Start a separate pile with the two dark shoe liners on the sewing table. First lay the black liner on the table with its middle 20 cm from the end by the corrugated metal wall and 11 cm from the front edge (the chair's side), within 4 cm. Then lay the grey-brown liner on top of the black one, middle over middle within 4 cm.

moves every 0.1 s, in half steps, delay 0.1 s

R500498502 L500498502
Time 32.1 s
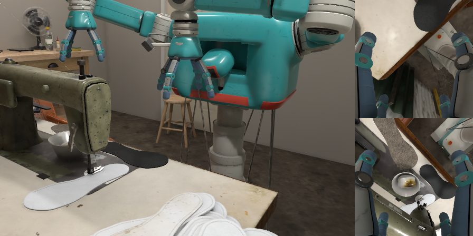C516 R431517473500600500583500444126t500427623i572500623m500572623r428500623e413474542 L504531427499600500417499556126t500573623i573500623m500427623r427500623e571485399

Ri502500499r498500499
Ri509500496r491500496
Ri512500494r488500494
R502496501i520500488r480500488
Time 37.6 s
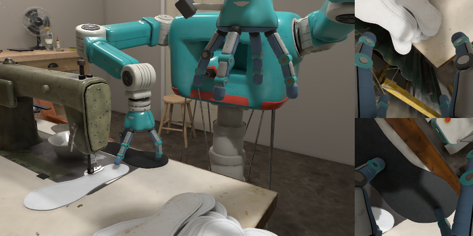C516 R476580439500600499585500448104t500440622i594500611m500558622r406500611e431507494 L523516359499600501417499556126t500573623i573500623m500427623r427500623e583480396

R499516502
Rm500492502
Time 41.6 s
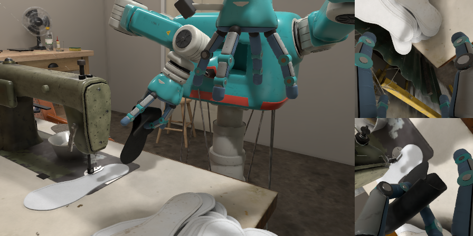C516 R484551415451587496573538443000t500488622i575500622m500501619r415500617e466489473 L523516358499600501417499556126t500573623i573500623m500427623r427500623e583480396

R543526474494500493500
R542530476494496481500e516538496
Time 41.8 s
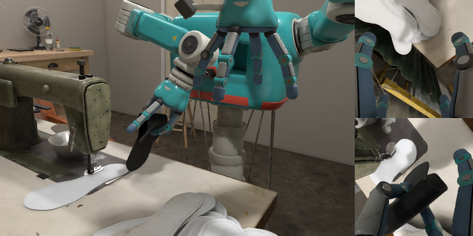C516 R488555412452588496573538443000t500488622i575500622m500501619r415500617e471492471 L523516358499600501417499556126t500573623i573500623m500427623r427500623e583480396

R538534477493494471500e493540504
R526536482492494465500e475534506
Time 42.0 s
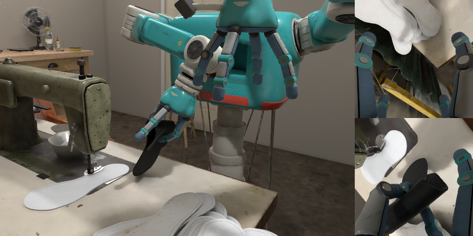C516 R493558409457590493576532443000t500488622i575500622m500501619r415500617e473496471 L523516358499600501417499556126t500573623i573500623m500427623r427500623e583480396

R522536487489492463500e461534509
R517534492489494463500
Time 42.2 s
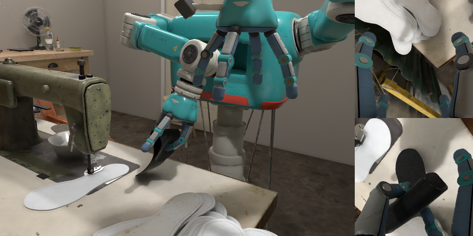C516 R496563407469595490581520444000t500488622i575500622m500501619r415500617e471500471 L523516358499600501417499556126t500573623i573500623m500427623r427500623e583480396

R513534493489494463500
R511530493489494461500
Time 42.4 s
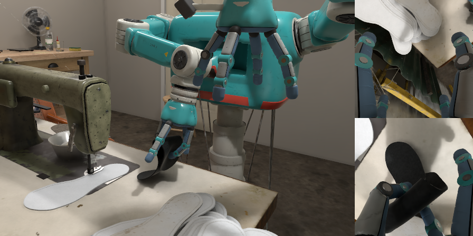C516 R498567405483597486584507446000t500488622i575500622m500502620r415500617e466503472 L523516358499600501417499556126t500573623i573500623m500427623r427500623e583480396

R515526492489496461500t500517489i501500500r499500500
R527524485486496466500t500502498i506500497m500497497r497500498
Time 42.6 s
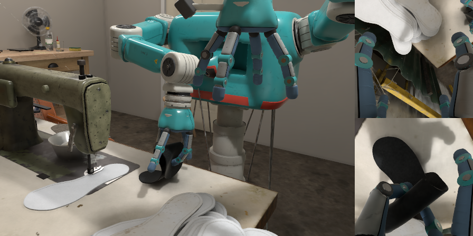C516 R499570404497598482585493448000t500488622i575500622m500502620r415500617e461508475 L523516358499600501417499556126t500573623i573500623m500427623r427500623e583480396

R542524476483496471500t500470505i512500494m500534508r494500495
R545518473484496475500t500451503i514500492m500561505
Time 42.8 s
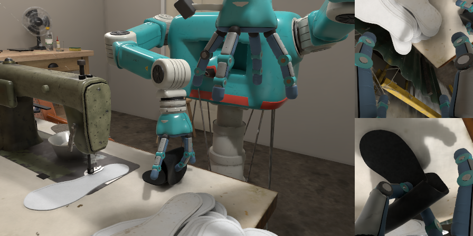C516 R502573403510597477584479450000t500488622i576500621m500502620r414500617e459512476 L523516358499600501417499556126t500573623i573500623m500427623r427500623e583480396

R540508476490498482500t500452501i512500493m500561501r496500497
R536494479493498489500t500456491i511500492m500553489r495500496
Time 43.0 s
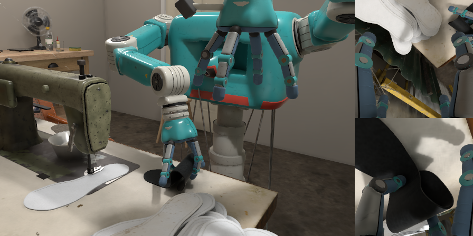C516 R507575399520594471582468453049t500465627i585500617m500527627r412500615e460516477 L523516358499600501417499556126t500573623i573500623m500427623r427500623e583480396

R533494482t500466489i508500494m500534486r496500497
R532494480500500500500t500474489m500512495r497500497
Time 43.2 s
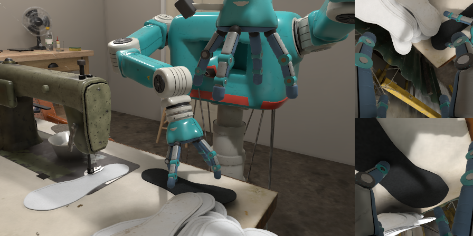C516 R511574397524592469581464454108t500442625i591500613m500563625r410500614e463516476 L523515359499600501417499556126t500573623i573500623m500427623r427500623e583480396

R530492481503502503500t500485492m500495502r497500497
R520490489t500496498m500489506r497500497
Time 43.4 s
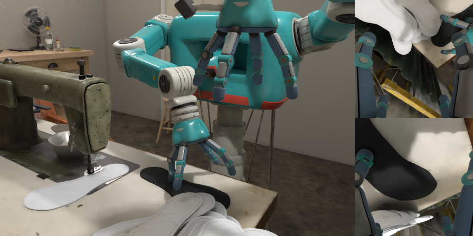C516 R515574395524592469581464454126t500421618i595500610m500579617r409500613e467516474 L523516358499600501417499556126t500573623i573500623m500427623r427500623e583480396

Rt500511506i502500498m500490504r495500495
Rt500515508
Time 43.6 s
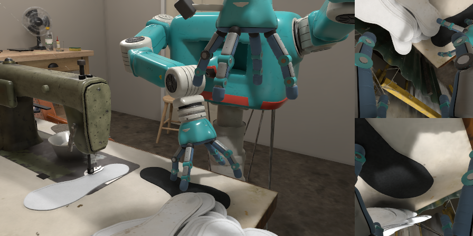C516 R517573393522593470581465453126t500416615i595500610m500572621r409500613e472515473 L523516358499600501417499556126t500573623i573500623m500427623r427500623e583480396

Rt500515507m500497501
R500494502t500513503m500495500
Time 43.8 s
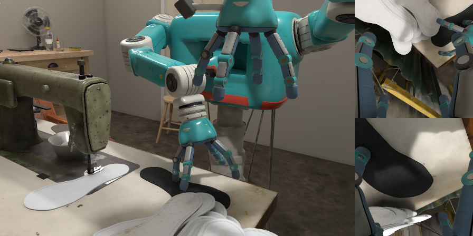C516 R517573393522593470581465453126t500425620i595500610m500568623r409500613e472515473 L523516358499600501417499556126t500573623i573500623m500427623r427500623e583480396

R501478504t500507501m500494500
R497458507m500494500
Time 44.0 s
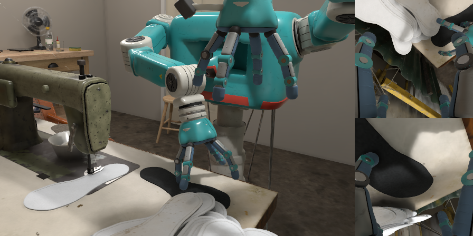C516 R517573393522593470581465453120t500433623i595500610m500566623r408500612e471515473 L523516358499600501417499556126t500573623i573500623m500427623r427500623e583480396

R490440519502502501500t500501500m500495500e466462502
R480432538505504503500t500502500
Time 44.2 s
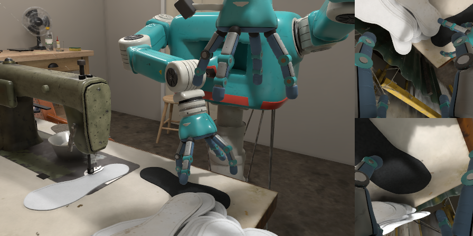C516 R517569394522593470581465453112t500437623i595500610m500562623r408500612e470513473 L523516358499600501417499556126t500573623i573500623m500427623r427500623e583480396

R465446562507504504500t500503500
R453468581509506504500t500504500
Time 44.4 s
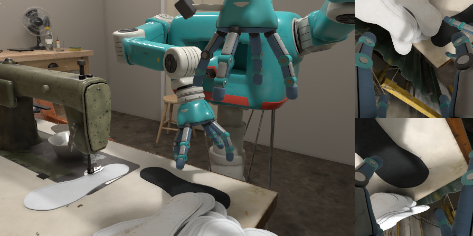C516 R515562397521593471581467451109t500437623i595500610m500560623r408500612e464508474 L523516358499600501417499556126t500573623i573500623m500427623r427500623e583480396

R449486588511506504500t500502501i501500499m500495501
R450494592511506504500t500507501i499500500m500487501r498500498
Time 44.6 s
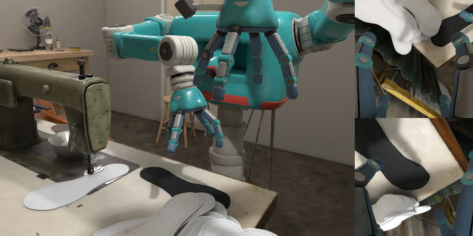C516 R510558406519595474580470449106t500440623i595500610m500559623r408500612e455506477 L523516358499600501417499556126t500573623i573500623m500427623r427500623e583480396

R451496591511506504500t500501500i502500498m500501500r494500495e426492546
R450498592509506504500i503500497m500504500e433490546
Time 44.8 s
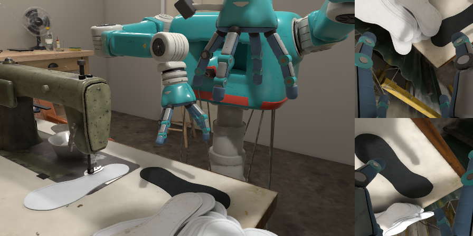C516 R504558415517596477579473446100t500441624i594500611m500555623r408500612e446506482 L523516358499600501417499556126t500573623i573500623m500427623r427500623e583480396

R450498592509506504500i502500498e436488550
R447498590512506506500i502500498r498500498e440492553
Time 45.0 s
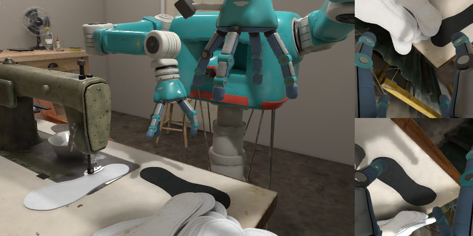C516 R498557425515597479578476443100t500443624i593500611m500556624r406500610e439505487 L523516358499600501417499556126t500573623i573500623m500427623r427500623e583480396

R444498587512506506500
R441500582509506504500i502500498
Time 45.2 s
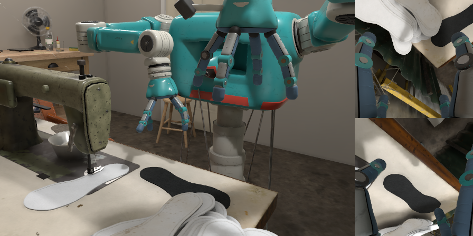C516 R493558435513598483577479440103t500442623i593500612m500558623r404500608e432504493 L523516358499600501417499556126t500573623i573500623m500427623r427500623e583480396

R434502577509506504500r498500498
R429502572510506506500i502500498
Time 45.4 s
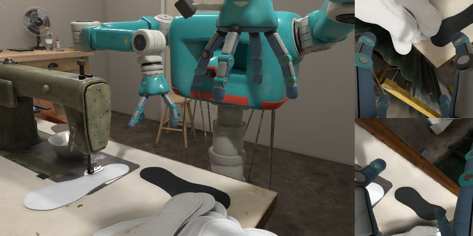C516 R486558444511598485576482438104t500442623i592500612m500559623r405500610e426503500 L523516358499600501417499556126t500573623i573500623m500427623r427500623e583480396

R423504565510506506500i505500496
R419506560510506506500
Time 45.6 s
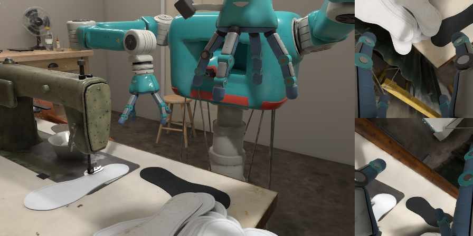C516 R478558452508599489575486435104t500442623i591500613m500559623r405500610e420502507 L523516358499600501417499556126t500573623i573500623m500427623r427500623e583480396

R417506558510508506500r498500498
R417506558510508506500
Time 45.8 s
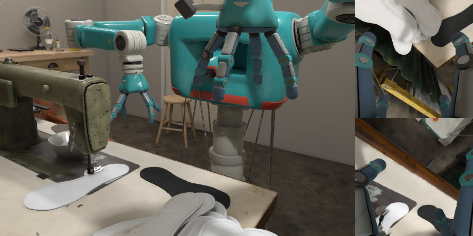C516 R469559458506599492574490433104t500442623i593500611m500559623r405500610e416501515 L523516358499600501417499556126t500573623i573500623m500427623r427500623e583480396

R417508558508506506500e475482578
R416508561507504504500e480482581
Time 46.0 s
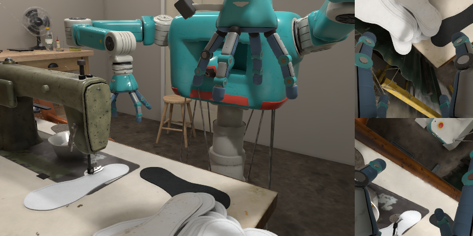C516 R460560464504600495572494431104t500442623i595500609m500559623r405500610e413500524 L523516358499600501417499556126t500573623i573500623m500427623r427500623e583480396

R417506558505504503500e486482579
R417508556505504503500
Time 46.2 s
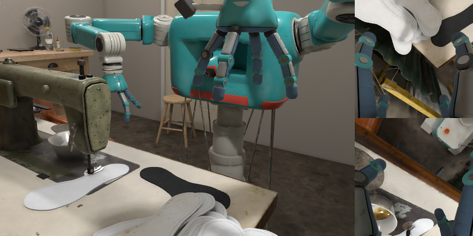C516 R451562471502600497571497429104t500442623i596500609m500559623r405500610e410498533 L523516358499600501417499556126t500573623i573500623m500427623r427500623e583480396

R412514547503502503500
R409522533
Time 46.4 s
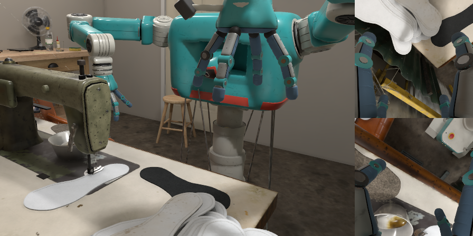C516 R441563477501600499570499428104t500442623i596500609m500559623r405500610e409496542 L523516358499600501417499556126t500573623i573500623m500427623r427500623e583480396

R414534510
R422542490
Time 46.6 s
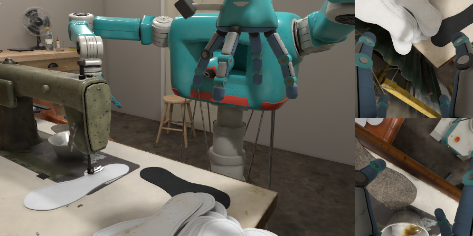C516 R432565481500600500570499428104t500442623i596500609m500559623r405500610e409496548 L523516359499600501417499556126t500573623i573500623m500427623r427500623e583480396

R442538479
R460528479
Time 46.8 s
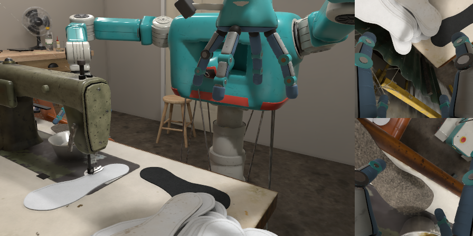C516 R423570480501600500570499428104t500442623i596500609m500559623r405500610e409498549 L523516358499600501417499556126t500573623i573500623m500427623r427500623e583480396

R480512486
hold
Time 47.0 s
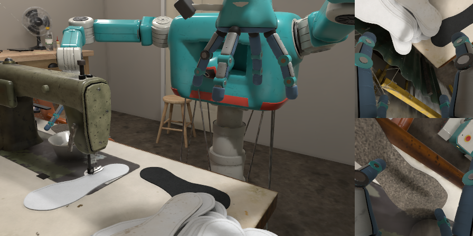C516 R418573477501600500570500428104t500442623i596500609m500559623r405500610e409500547 L523516358499600501417499556126t500573623i573500623m500427623r427500623e583480396

hold
hold
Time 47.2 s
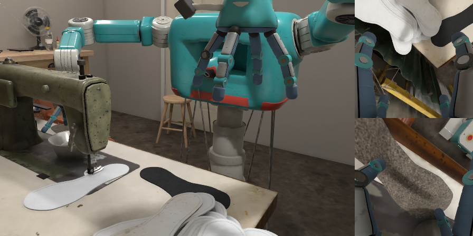C516 R417574477500600500570500428104t500442623i596500609m500559623r405500610e409501546 L523516358499600501417499556126t500573623i573500623m500427623r427500623e583480396

R503502497
R506512488500496500500
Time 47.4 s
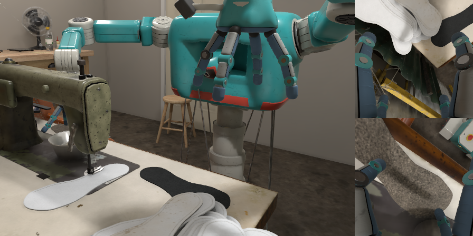C516 R417574477500600500570500428104t500442623i596500609m500559623r405500610e409501546 L523516358499600501417499556126t500573623i573500623m500427623r427500623e583480396

R506522488
R503526495
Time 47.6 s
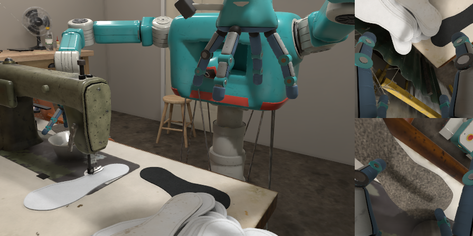C516 R418576475500600500571500429104t500442623i596500609m500559623r405500610e409502545 L523516358499600501417499556126t500573623i573500623m500427623r427500623e583480396

R502524500
R500518502
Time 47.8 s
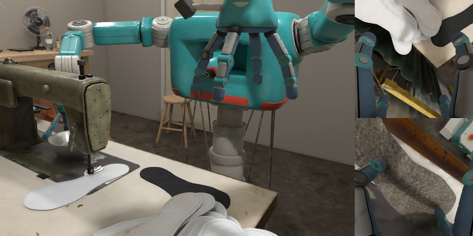C516 R418579475500600500571500429104t500442623i596500609m500559623r405500610e409504544 L523516358499600501417499556126t500573623i573500623m500427623r427500623e583480396

R500514502
hold
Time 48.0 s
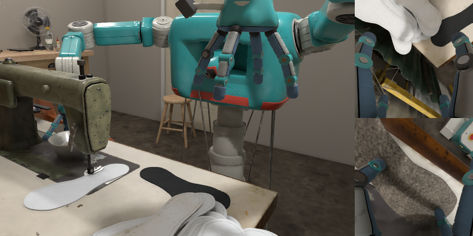C516 R418580474500600499571500429104t500441623i596500609m500559623r405500610e409504544 L523515359499600501417499556126t500573623i573500623m500427623r427500623e583480396

hold
Rt500505500m500495500r498500499
Rt500506500
R499514502m500494500
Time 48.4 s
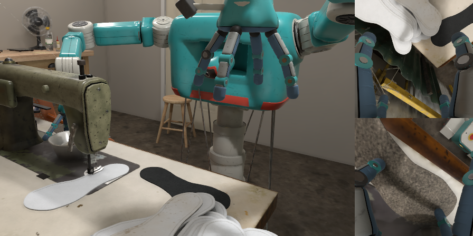C516 R418580474500600499571499429104t500441623i596500609m500558623r405500610e409504543 L523516359499600501417499556126t500573623i573500623m500427623r427500623e583480396

R500514502m500493501
R501516504m500492501
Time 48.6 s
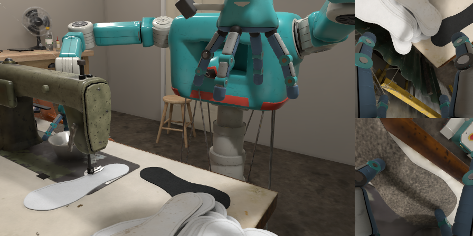C516 R418580474500600499571500429104t500441622i596500609m500559622r404500609e409505543 L523516359499600501417499556126t500573623i573500623m500427623r427500623e583480396

Rt500502501
Rt500502501m500491501
hold
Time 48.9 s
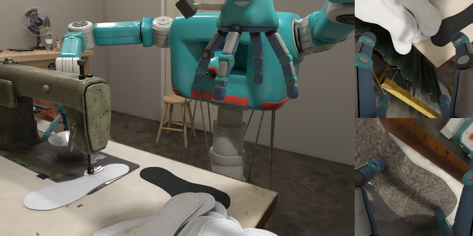C516 R418580474500600499571500429104t500440622i596500609m500558622r404500608e409505543 L523516359499600501417499556126t500573623i573500623m500427623r427500623e583480396

Rt500502501
Rt500503502m500495502
Rt500512502i499500501m500482502r502500502
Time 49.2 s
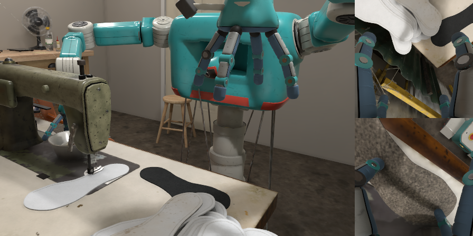C516 R418580474500600499571500429104t500440622i596500609m500557622r404500608e409505543 L523516359499600501417499556126t500573623i573500623m500427623r427500623e583480396

Rt500521501i497500503m500470499r505500504
R497518505t500527499i494500505m500461495
Rt500527499i493500505r505500504
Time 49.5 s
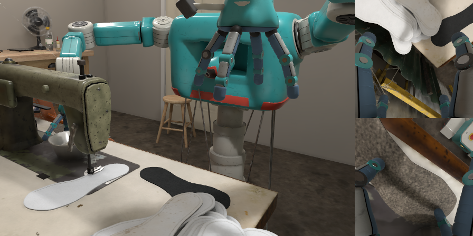C516 R418580474500600499571500429103t500440623i595500610m500557622r405500610e409505543 L523516359499600501417499556126t500573623i573500623m500427623r427500623e583480396

Rt500525497i494500504m500469493r505500504
Rt500524496i495500504m500479494r505500504
